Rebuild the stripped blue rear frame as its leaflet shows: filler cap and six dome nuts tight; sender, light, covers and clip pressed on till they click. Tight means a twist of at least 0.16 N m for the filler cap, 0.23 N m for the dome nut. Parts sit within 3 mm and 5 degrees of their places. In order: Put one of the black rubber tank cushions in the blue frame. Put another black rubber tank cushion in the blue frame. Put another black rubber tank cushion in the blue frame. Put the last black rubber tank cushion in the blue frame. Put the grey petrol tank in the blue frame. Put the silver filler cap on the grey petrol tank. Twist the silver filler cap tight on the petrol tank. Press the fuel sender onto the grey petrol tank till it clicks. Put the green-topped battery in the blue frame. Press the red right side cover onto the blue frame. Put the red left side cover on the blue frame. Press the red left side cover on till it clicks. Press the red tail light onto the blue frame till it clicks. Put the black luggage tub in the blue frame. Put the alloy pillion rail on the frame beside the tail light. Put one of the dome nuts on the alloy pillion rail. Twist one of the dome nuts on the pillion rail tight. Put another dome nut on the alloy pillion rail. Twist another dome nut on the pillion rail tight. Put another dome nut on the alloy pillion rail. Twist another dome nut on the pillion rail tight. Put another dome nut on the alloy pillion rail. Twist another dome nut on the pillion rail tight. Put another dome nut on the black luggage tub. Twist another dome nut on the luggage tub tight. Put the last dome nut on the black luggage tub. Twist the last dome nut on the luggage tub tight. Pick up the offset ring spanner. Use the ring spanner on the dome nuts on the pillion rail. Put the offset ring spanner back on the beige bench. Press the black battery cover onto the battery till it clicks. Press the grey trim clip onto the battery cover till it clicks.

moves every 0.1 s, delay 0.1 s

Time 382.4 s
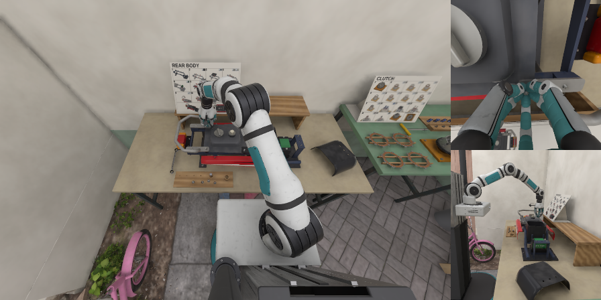C557 R474678416495600503452495588008t500489647i511496646m508510646r493510647l489497646e515569331 E500557

R501498500498552502500
R500499500497552502500
R501499500497552502500
R501499500498552502500
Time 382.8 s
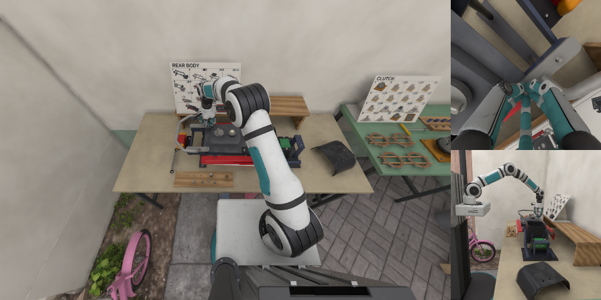C557 R474678416495600503527498596008t500489647i511496646m508510646r493510647l489497646e515569331 E500557

R501499500498552502500
R501499500498552502500
R501499500498552502500i486508491l513503492
R501499500498552502500
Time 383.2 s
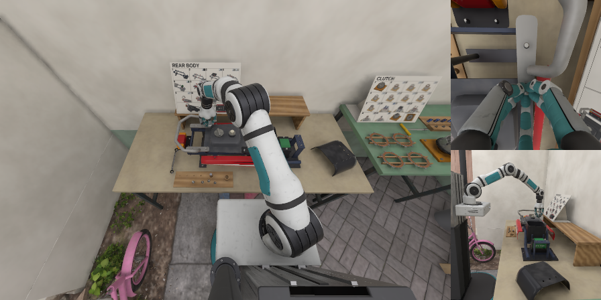C557 R474678416495600503586503550008t500489647i511496646m508510646r493510647l489497646e515569331 E500557

R501499500498552502500
R502499500498552502500
R502499499498552502500i486507490m488488490r512488490
R502499499497552503500
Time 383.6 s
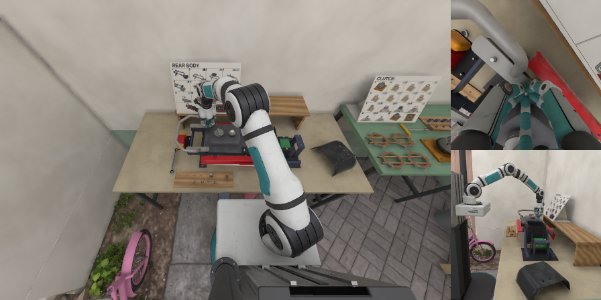C557 R473678416495600504597505476008t500489647i511497646m508510646r492509647l489497646e515569331 E500557

R502499499497549502500
R502499499499531501500
R501499499500512500500
hold
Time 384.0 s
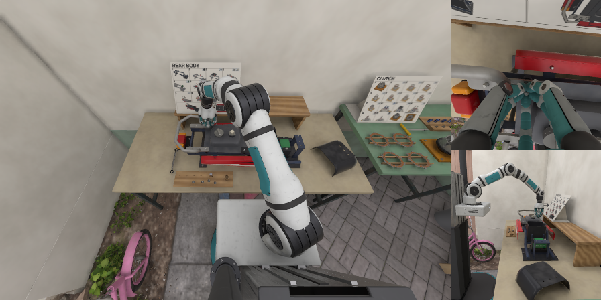C557 R474678416495600504563506423008t500489647i511497646m508510646r493510647l490496646e515569331 E500557

hold
R502498499t500508496i490506493m491491493r509491493l509503494
R502498499500499500500t500503499i496502498m497497498r503497498l503501498
R502497499t500500499i501500500m500501500r500501500l499500500
R501497499500499500500t500500499
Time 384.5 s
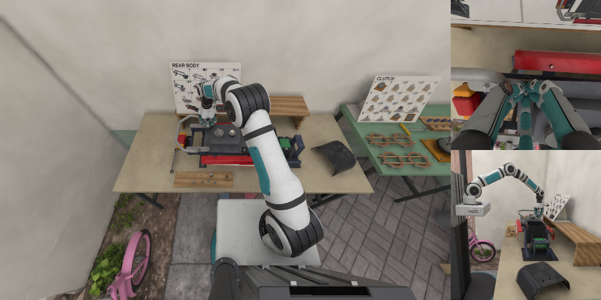C557 R474678416495600503562506422009t500488647i512496647m508511647r492510647l488496646e515569331 E500557

R501496499t500500499m501501499r500500499
R501496499501495500500t500499499i501500499r500500499l500500499
R501497499502478500500t500497500i503499500m502502500r499502500l498499500
R501499499502459499500t500495500i504498500m503504501r497504500l496498500
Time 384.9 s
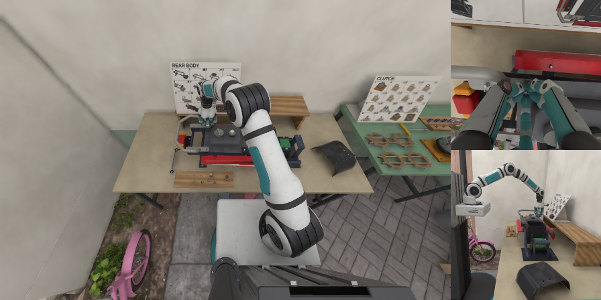C557 R474677416495600504564506424012t500487646i513496646m509512646r491511647l488496646e515569331 E500557

R501499499503450498500m502503501r498503500
R501499499503448498500m501501500l497499500
R501499499503448498500t500499500
R501499499503448498500
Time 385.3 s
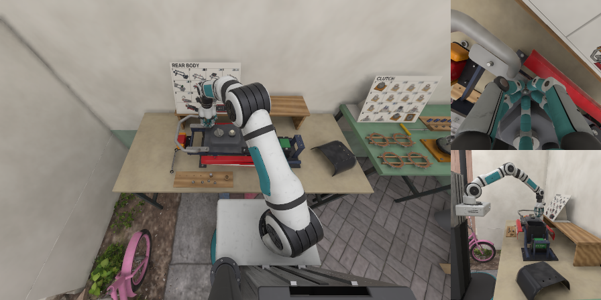C557 R474677416495600504598506480020t500483646i516495646m511515647r489514647l484494646e515569331 E500557

R501499499503448498500i501500500
R501498499502448498500
R501498499502448498500
R501499499503448499500
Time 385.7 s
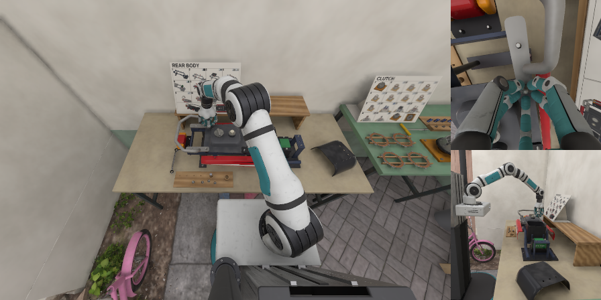C557 R474677416495600504584502554020t500482646i517495646m511514646r489515647l483494646e515569331 E500557

R501499498503448499500
R501498499503448498500
R501498499503448498500
R501499499503448498500
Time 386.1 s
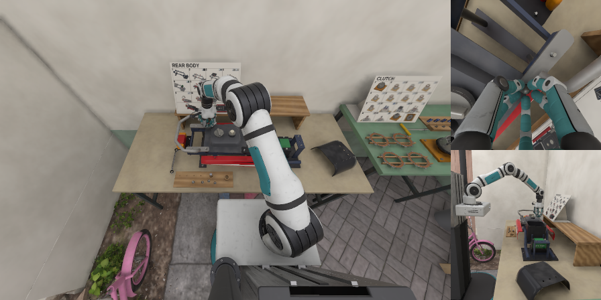C557 R474677416495600504523497597020t500482646i517495646m511514646r489515647l483494646e515569330 E500557

R501499499503448498500
R501499499503448498500
R501499499502448498500
R501499499502448498500
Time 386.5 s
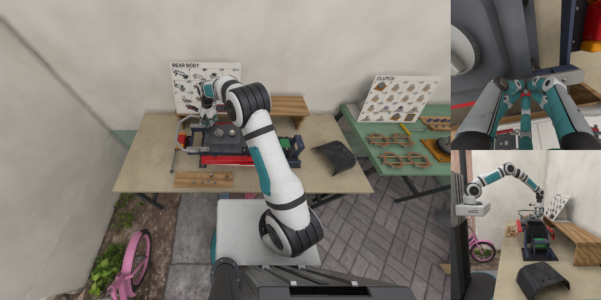C557 R474677416495600504441494580020t500482646i517495646m511514646r489515647l483494646e515569331 E500557

R501499499503448498500
R501499499503448498500
R501498499503448498500
R501498499503448498500
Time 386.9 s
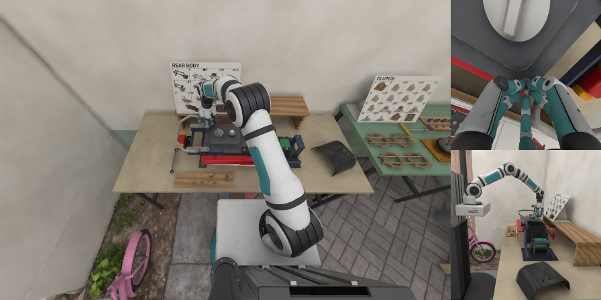C557 R474677416495600504403494526020t500482646i517495646m511514646r489515647l483494646e515569331 E500557

R501499499503448498500
R500499499503448498500
R501499499503448498500
R501499498503448499500
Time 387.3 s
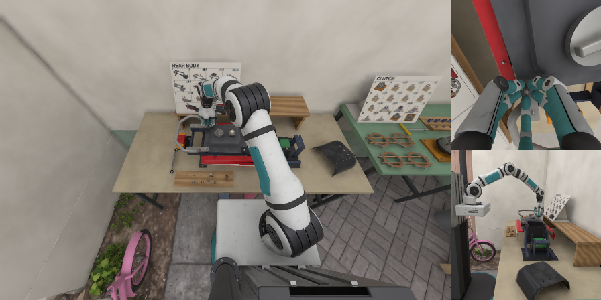C557 R474677416495600504413498451020t500482646i517495646m511514646r489515647l483494646e515569331 E500557

R501499499503448499500
R501499499503448498500
R501501499503448498500
R501502499502454498500
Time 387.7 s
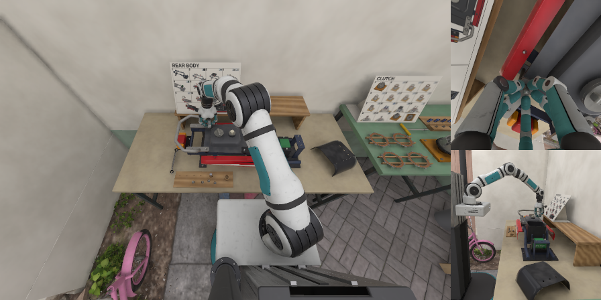C557 R474677416495600504471502404020t500482646i517495646m511514646r489515647l483494646e515569331 E500557

R501501499501473499500
hold
hold
hold
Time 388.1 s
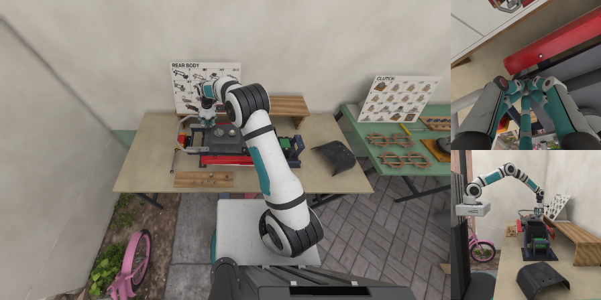C557 R474678416495600503514504401020t500482646i517495646m511514646r489515647l483494646e515569331 E500557

Rt500502500i498500500m499499500r502498499l501501500
Rt500505500i496501500m497497500r503496499l504502500
Rr503496500
Rt500505500i496502500m497496500r503496500l504501500
Rt500501500i496502500m497496500r503496500l504501500
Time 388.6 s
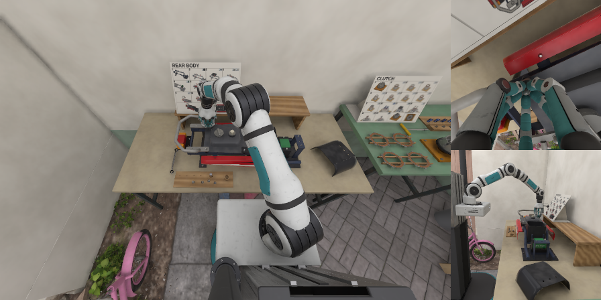C557 R474678416495600503514504401013t500486647i514495646m509512647r491512646l486496646e515569331 E500557

Ri496502500m497496500r501499500l504501500
Rt500503499i498500499m499498499r502498499l502500499
Rt500507496i493502495m496494495r505493495l507502495
Rt500511494i487504491m492489491r508488491l512504491
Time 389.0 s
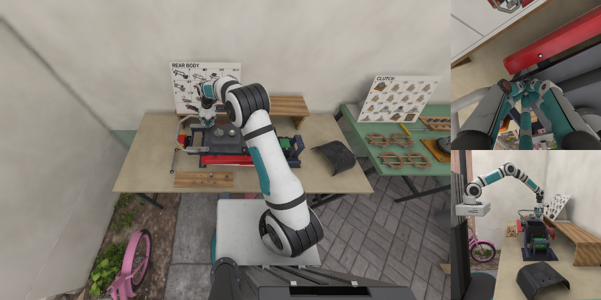C557 R474678416495600503514504401009t500487647i512496647m507510647r493510647l488496647e515569331 E500557

Rt500512493i485505491m491487490r510487490l515505491
R501498499500506500500r509487491l514504492
R501498499499525501500i486503492l513504492
R501498499498543502500
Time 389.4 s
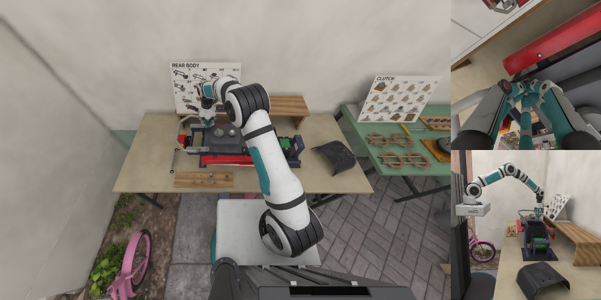C557 R474678416495600503506504400008t500488647i511497646m507509646r494510646l489497646e515569331 E500557

R501498499498551502500
R501499499498552502500
R501499499497552502500i487505492m490490492r507486491l514502492
R501498499497552502500
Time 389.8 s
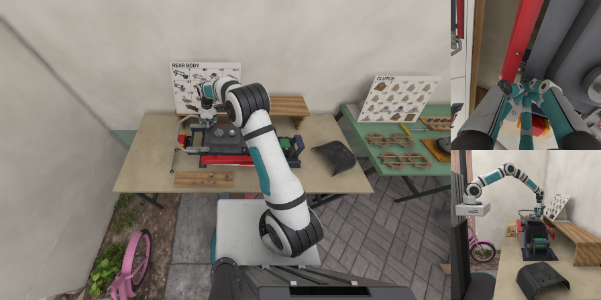C557 R474678416495600504437500422007t500488646i511495646m508508646r495510646l488498646e515569331 E500557

R501499499497552502500i487506492r506485491l514500492
R501499499497552502500
R501498499497552502500
R501499499497552502500
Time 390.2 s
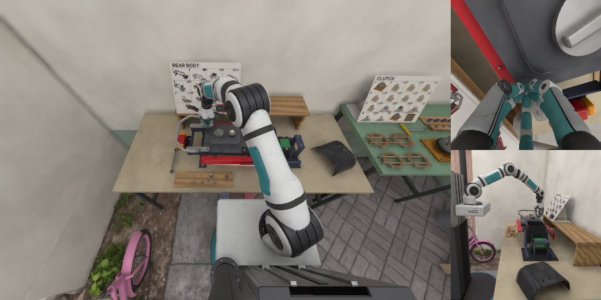C557 R474678416495600504401495488007t500488646i511496646m508509646r494510647l488497646e515569331 E500557

R501499499497552502500
R501499499497553502500i487506491m489490491r505485490
R501499499498553502500
R501498499498552502500
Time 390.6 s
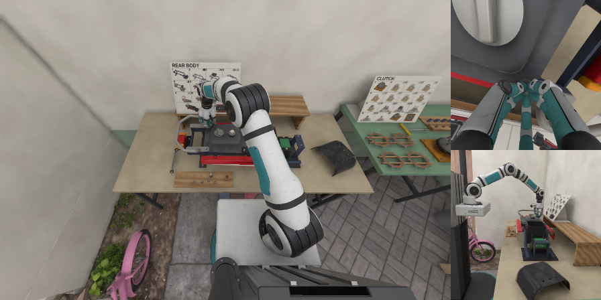C557 R474678416495600503421494561007t500488646i511496646m507509646r494510646l488497646e515569331 E500557

R501498499497552502500
R501499499497552502500
R501499499498552502500
R501498499498552503500
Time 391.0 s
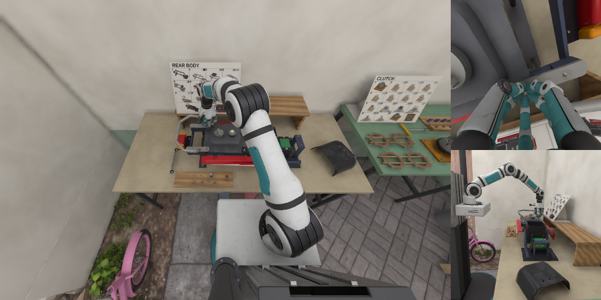C557 R474678416495600504495496600007t500488646i512499646m504511646r491507646l490495645e515569331 E500557

R501498499497552503500i486501492m494488492r510489492l512505493
R501498499497552502500
R501498499498552502500i486499492m495487492r511490492l512506492
R501498499498552502500
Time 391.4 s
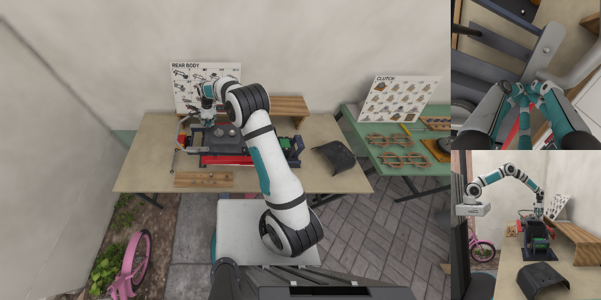C557 R474678416495600503558500581007t500488646i512499646m504511646r491507646l489495646e515569331 E500557

R501498499497552502500
R501499499497552502500
R501499499498552502500i485499491m495487492r511490491l512507492
R501498499498552502500
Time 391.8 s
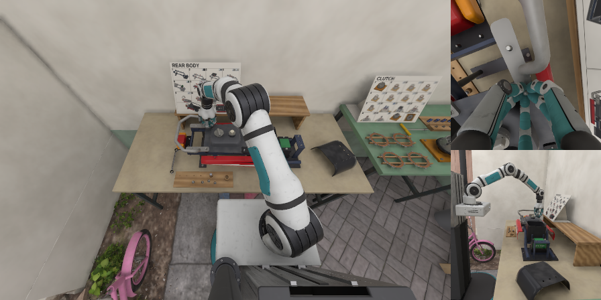C557 R474678416495600503598505518007t500488647i512498646m505510646r492508646l489495645e515569331 E500557

R500498499497552502500
R500499500497552502500r509489492l512504493
R501499500498552502500t500512493i486502492r507487492l513502493
R501498499498544502500i487505492m490491492r505486491l514499492
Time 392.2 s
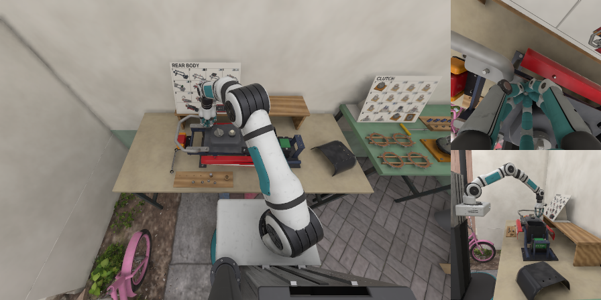C557 R473678416495600503583506445007t500488646i510494645m509507646r496511646l488499645e515570331 E500557

R501498500499525501500
Ri488506492m489492492r504485491l515499492
hold
hold
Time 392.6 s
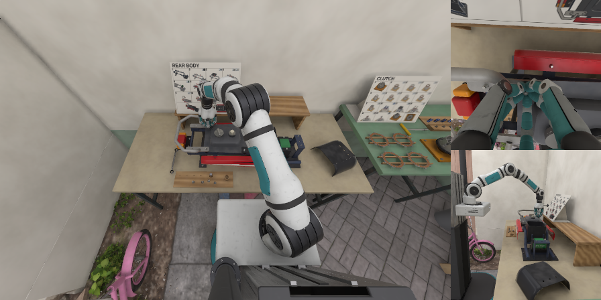C557 R474678416495600503561506421007t500488646i510495645m508508646r495510646l488498646e515569331 E500557

Rt500507496i493504496m494495496r503491495l509499495
Rt500501499i499500499m499499499r501499499l502500499
R501497499t500499500i500499500m501500500r500501500l500501500
R501496499500498500500i501499500m501500500l500500499
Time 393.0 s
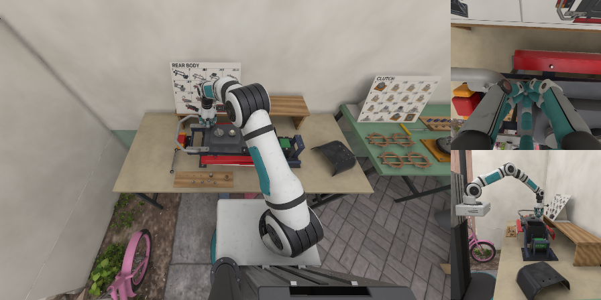C557 R474678416495600503561506421009t500487647i511495646m508509646r495512647l487498646e515569331 E500557

Rt500499500l500499500
R501497499501495500500i501500499m500501499r500500499l499499499
R501498499502478499500t500496500i503499500m502503499r498502499l496499500
R501498499502459498500t500497500i502499500r498503499l497499500
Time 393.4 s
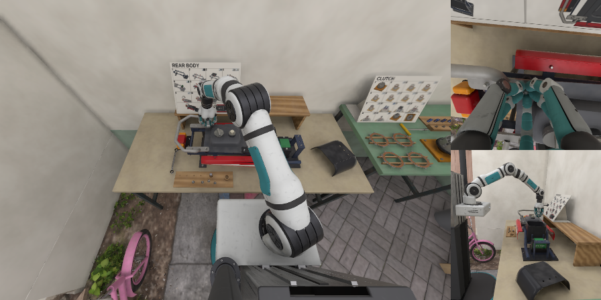C557 R474677416495600504567506426011t500486647i513494645m509510646r494512646l486497645e515569331 E500557

R501499499502450498500t500497500i502500501m501503501r497503501l498499501
R501499499503448499500i502501501m500503501r497501501l499498501
R501499498503448499500i502501501
R501498499503448498500r498500500
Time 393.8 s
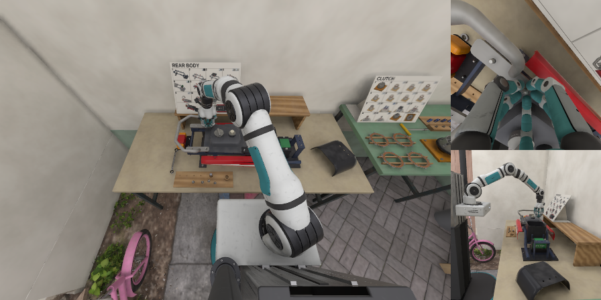C557 R474677416495600504599506490018t500482647i515494646m511513646r491515646l483496646e515569331 E500557

R501499499503448498500i502500500
R501499499503448498500
R501499499503448498500i501500500
R501498499503448498500
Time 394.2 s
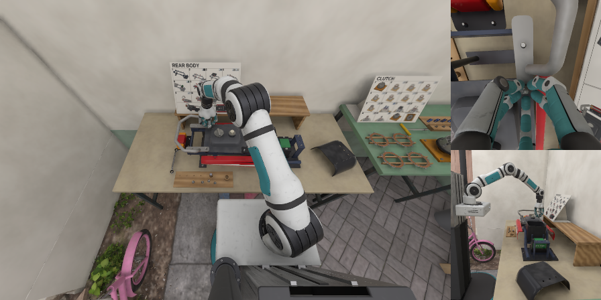C557 R474677416495600504578501562019t500482647i517494646m510514646r490515646l484495646e515569331 E500557

R501499499502448498500l499499500
R501499499502448498500
R501499499503448498500
R501499499503448499500
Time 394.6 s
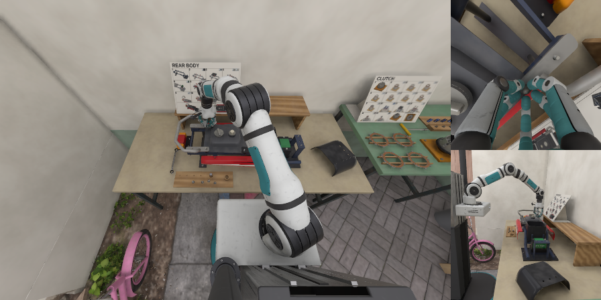C557 R474677416495600504513497599020t500482647i517494646m511514646r490515646l483494646e515569331 E500557

R501498499503448498500
R501498499503448498500
R500499499503448498500
R501499499502448498500
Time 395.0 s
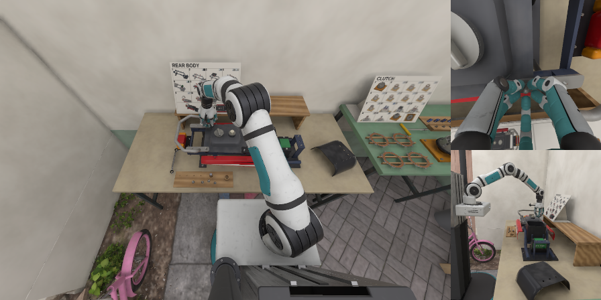C557 R473677416495600504433493574020t500482647i517494646m511514646r490515646l483494646e515569331 E500557

R501499499503448498500
R501499499503448498500
R501499498503448498500
R501498499503448498500
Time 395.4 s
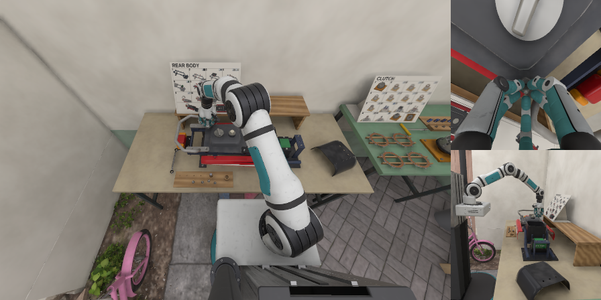C557 R473677416495600504401494516020t500482647i517494646m510514646r490515646l483494646e515569331 E500557

R501498499503448498500
R501498499503448498500
R501499499503448498500
R501499499503448498500
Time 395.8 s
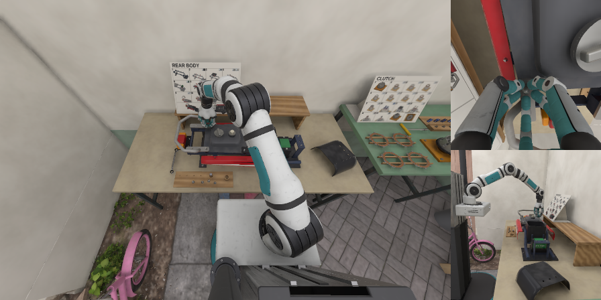C557 R474677416495600504418498443020t500482647i517494646m511514646r490515646l483494646e515569331 E500557

R501499499503448498500
R501500499502448498500
R501501499502448498500
R501502499502454499500
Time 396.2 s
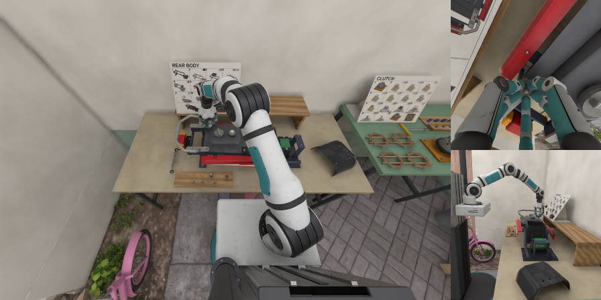C557 R473678416495600503481502402020t500482647i517494646m511514646r490515646l483494646e515569331 E500557

R501501499502473500500
hold
hold
hold
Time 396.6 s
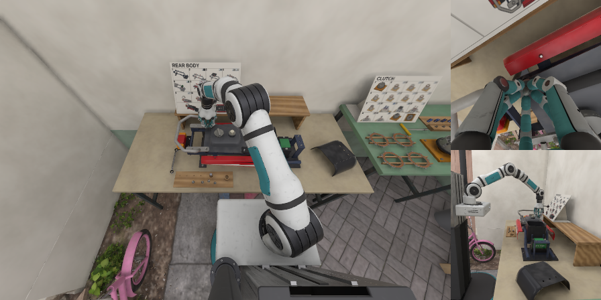C557 R473678416494600504514504401020t500482647i517494646m511514646r490515646l483494646e515569331 E500557

Rt500503500i498501500m499499500r501498500l502501500
Rt500505500i496502500m497497500r502496500l504501500
Rt500505500i495502500l504501500
Rt500505500i495501500m497496500r503496500l505502500
Rt500505500i495501500m499498500r503496500l505502500
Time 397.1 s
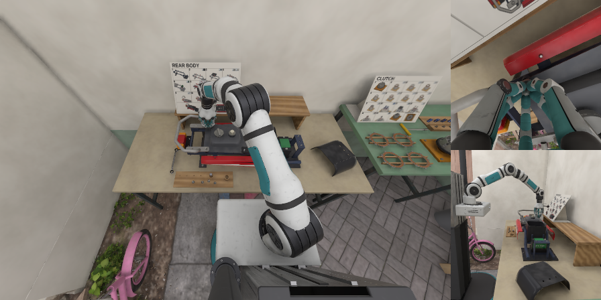C557 R473678416494600504514504401012t500487647i514496647m508512647r491512647l486495647e515569331 E500557

Rt500500499i499500500m501500500r503496500l505502500
Rt500500499i500500499m500500499r500500499
Rt500506497i492502496m495494496r504495496l506502496
Rt500510495i487504492m492489493r507491493l510503493
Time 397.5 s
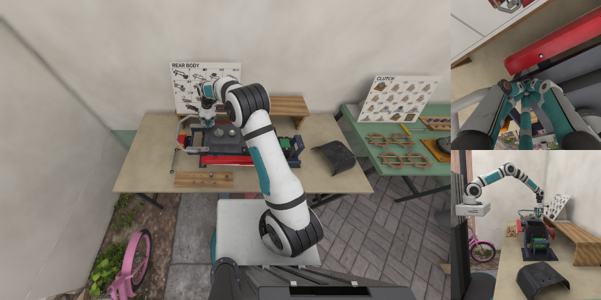C557 R473678416494600504514504401011t500487647i513496647m509512647r492511647l489496648e515569331 E500557

Ri486504493r507490494l510503493
R501498498500506500500t500509496
R501498498499525501500i488504493r507491494
R501498499498543502500i488505493
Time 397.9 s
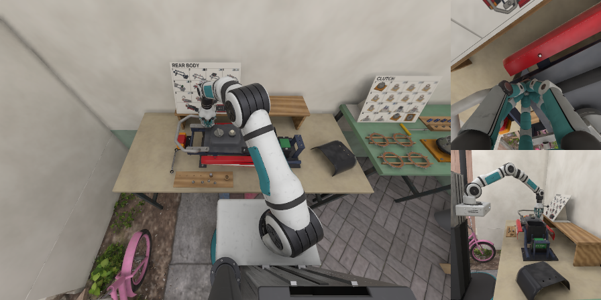C557 R473678416495600504499504400008t500489647i512495647m507511646r493509647l489497646e515569331 E500557

R502499499497551502500t500510494i486506491m494489493r508490492l511503493
R501499499497552502500t500511493i485506490m493487492r509489491l513504492
R501499498497552502500t500512493i484507489m492486491r510487490l514504491
R501498498497552502500i484507490
